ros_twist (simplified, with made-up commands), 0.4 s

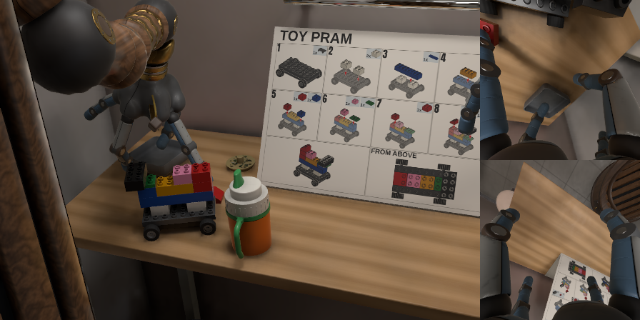R 603 -336 220, 0 0 -100, 0 100 0, 195, tips 0 -110 179, 109 0 179, 0 109 179, -109 0 179. L 506 371 68, -2 27 -96, -100 -7 0, 77, tips 0 48 179, 146 0 158, 0 -48 178, -146 0 157. Base. Camera -314 -594 716, 66 58 -48, 62 -78 -10

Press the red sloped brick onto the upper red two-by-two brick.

right_twist: {linear: {x: 0.000, y: 0.000, z: 0.000}, angular: {x: 0.00, y: 0.00, z: 0.00}}
right_gripper: {position: 0.195}
right_thumb: {thumb_x: 0.000, thumb_y: 0.000, thumb_z: 0.000}
right_index: {index_x: 0.000, index_y: 0.000, index_z: 0.000}
right_middle: {middle_x: 0.000, middle_y: 0.000, middle_z: 0.000}
right_ring: {ring_x: 0.000, ring_y: 0.000, ring_z: 0.000}
left_twist: {linear: {x: -0.002, y: 0.000, z: -0.034}, angular: {x: 0.00, y: 0.00, z: 0.00}}
left_gripper: {position: 0.077}
left_thumb: {thumb_x: 0.000, thumb_y: 0.000, thumb_z: 0.000}
left_index: {index_x: 0.000, index_y: 0.000, index_z: 0.000}
left_middle: {middle_x: 0.000, middle_y: 0.000, middle_z: 0.000}
left_ring: {ring_x: 0.000, ring_y: 0.000, ring_z: 0.000}
cmd_vel: {linear: {x: 0.000, y: 0.000}, angular: {z: 0.000}}
